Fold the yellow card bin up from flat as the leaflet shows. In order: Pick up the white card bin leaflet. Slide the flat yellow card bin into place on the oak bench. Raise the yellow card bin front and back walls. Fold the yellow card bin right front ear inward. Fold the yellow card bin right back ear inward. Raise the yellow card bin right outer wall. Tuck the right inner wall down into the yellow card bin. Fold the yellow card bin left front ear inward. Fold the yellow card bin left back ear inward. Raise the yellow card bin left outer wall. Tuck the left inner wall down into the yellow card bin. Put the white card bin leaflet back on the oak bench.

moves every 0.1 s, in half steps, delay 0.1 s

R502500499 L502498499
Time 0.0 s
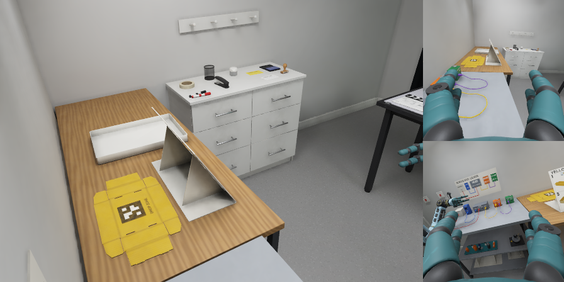C530 R634617411413507450454528584112t519434631i519566631m481566631r481434631e713670397 L556626289460507591591495541112t519566631i519434631m481434631r481566631e637670246

R502494499 L502494499
R502480499e500482500 L502480499e500482500
R502462499e500464500 L502462499e500464500
R502444499e499448503 L503444501e499448498
R502436499e498444508 L503436501e496444498
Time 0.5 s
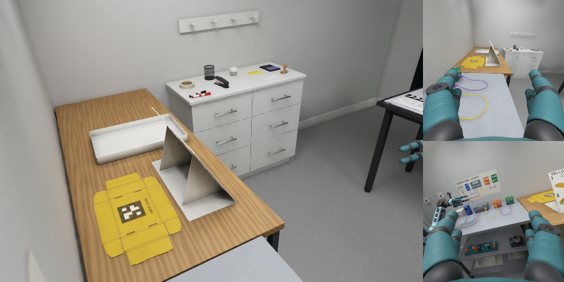C530 R634612410413507450454528584112t519434631i519566631m481566631r481434631e713665397 L556621289460507591591495541112t519566631i519434631m481434631r481566631e637665246

R503436501e498444508 L503436501e495444496
R503442501e499446503 L502442499e497446499
R503448501e501448497 L502448499e501448502
R502458499e502450489 L502458499e508450505
Re503466486 Le509464506
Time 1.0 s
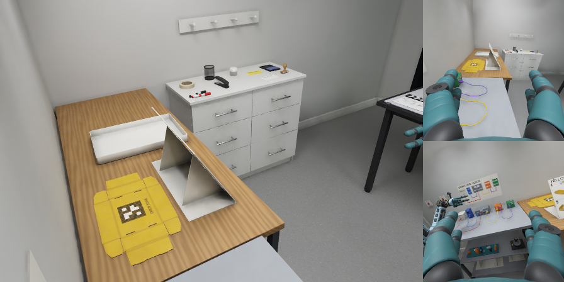C530 R634600411414507450454528584112t519434631i519566631m481566631r481434631e713653398 L556609289460507591591495541112t519566631i519434631m481434631r481566631e636654246

hold
hold
R502498499 L502498499
hold
hold
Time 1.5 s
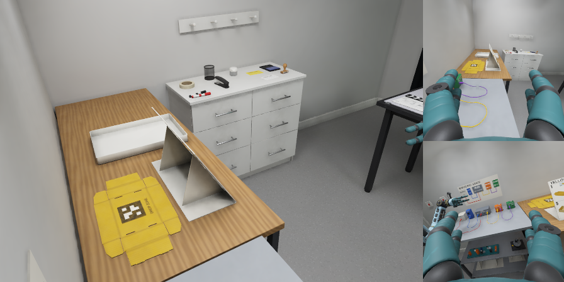C530 R634599410414507450454528584112t519434631i519566631m481566631r481434631e713651397 L556607289460507591591495541112t519566631i519434631m481434631r481566631e637652247

hold
B501497502
B502492505
B504488508
B505484510
B507480512
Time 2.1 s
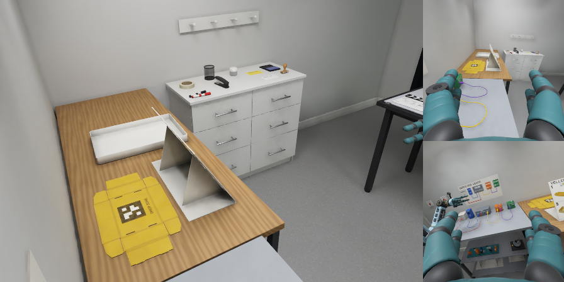C530 R633598413414507449453528584112t519434631i519566631m481566631r481434631e712651400 L557607290458507591591495542112t519566631i519434631m481434631r481566631e639652249

B508476514
B509472517
B510469519
B511465522
B513461524
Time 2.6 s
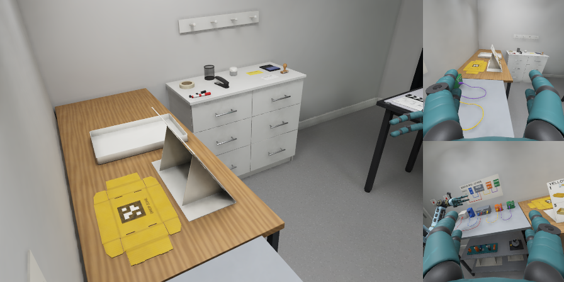C530 R629598425418507443447528580112t519434631i519566631m481566631r481434631e709651419 L561607298452507588588495548112t519566631i519434631m481434631r481566631e646652263

B514457526
B516455528
B517452530
B518448532
B518445534
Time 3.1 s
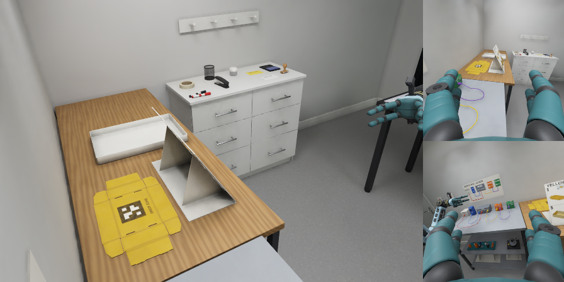C530 R621598444424507435439528574112t519434631i519566631m481566631r481434631e701651445 L567607310444507582582495557112t519566631i519434631m481434631r481566631e654652284

B519442536
B521440538
B522437539
B523435540
B523433541
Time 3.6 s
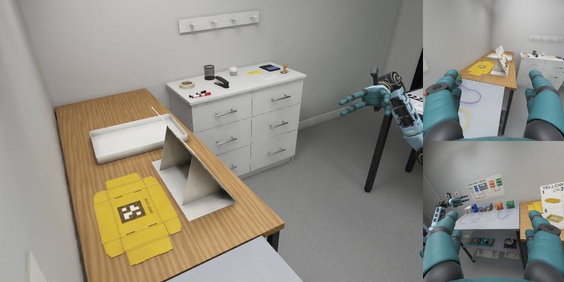C530 R608599467433507426430528565112t519434631i519566631m481566631r481434631e687651479 L572607327433507574574495567112t519566631i519434631m481434631r481566631e662652313

B524432543
B525430544
B526428545
B526427545
B526426546
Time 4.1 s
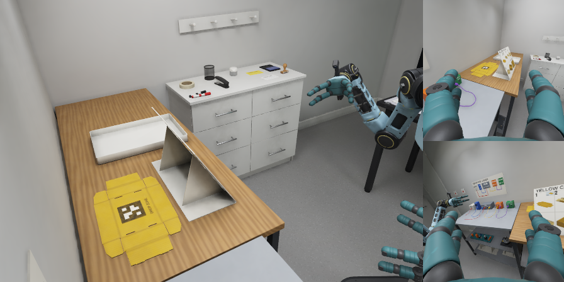C530 R589599491446507416420528554112t519434631i519566631m481566631r481434631e665651516 L575607348422507562562495578112t519566631i519434631m481434631r481566631e667652347

B526425547
B527424547
B527424547
B527424547
B527424547
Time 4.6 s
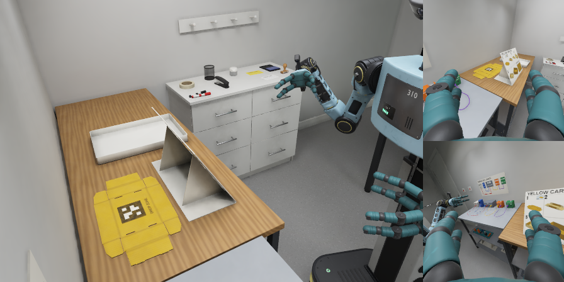C530 R564599514461507408413528540112t519434631i519566631m481566631r481434631e635651550 L575607370413507549548495587112t519566631i519434631m481434631r481566631e665652385

B527425547
B527425547
B527426547
B526426546
B525427545
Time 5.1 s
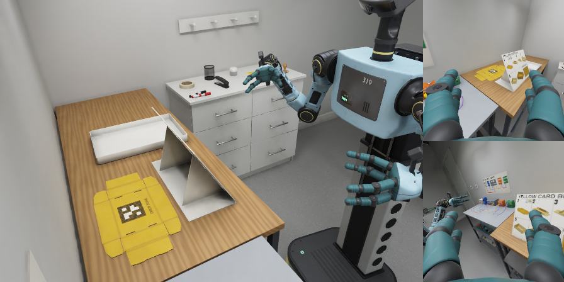C530 R537599532477507403407528524112t519434631i519566631m481566631r481434631e600651579 L571607391406507533533495594112t519566631i519434631m481434631r481566631e658652421

B525429544
B525431543
B524432542
B523434541
B522436540
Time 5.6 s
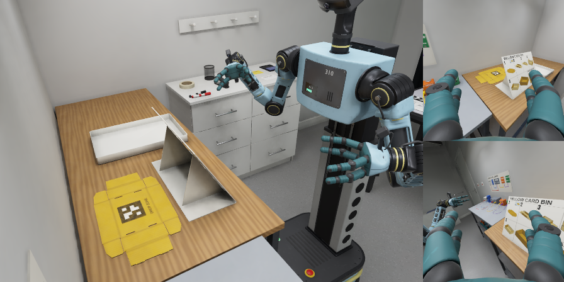C530 R509599544492507401405528510112t519434631i519566631m481566631r481434631e565651600 L564607410402507519518495598112t519566631i519434631m481434631r481566631e645652453

B521439538
B520441537
B520444535
B519446533
B517449531
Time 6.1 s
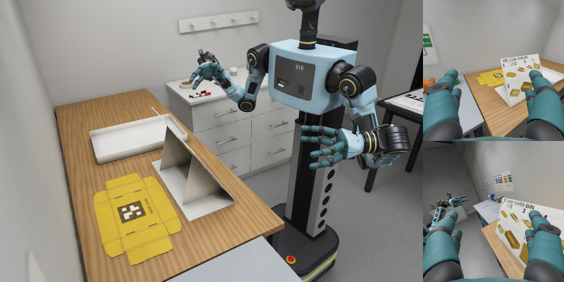C530 R484599550505507400404528497112t519434631i519566631m481566631r481434631e532651614 L556607425400507506505495600112t519566631i519434631m481434631r481566631e631652478

B516452530
B515456528
B514460525
B512463522
B511466520
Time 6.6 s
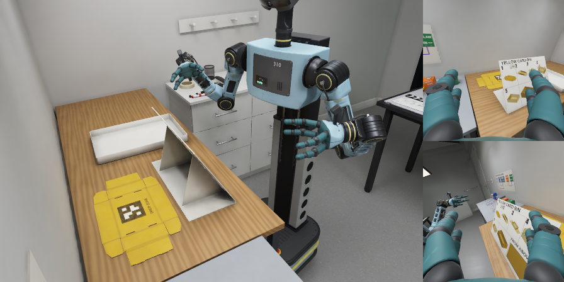C530 R465599553514507401405528488112t519434631i519566631m481566631r481434631e507651621 L549607436400507496496495600112t519566631i519434631m481434631r481566631e619652495

B509470519
B508474516
B507478514
B506482511
B505486509
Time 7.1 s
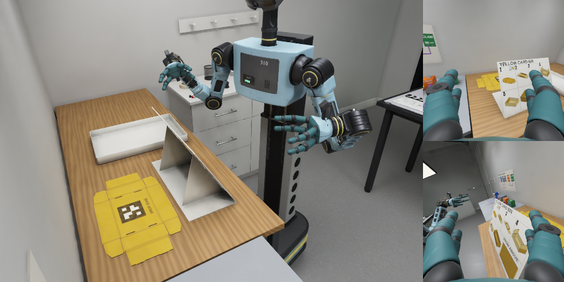C530 R454599554520507402406528483112t519434631i519566631m481566631r481434631e492651624 L545607441401507491490495599112t519566631i519434631m481434631r481566631e611652505

B503490506
hold
B500498501
hold
hold
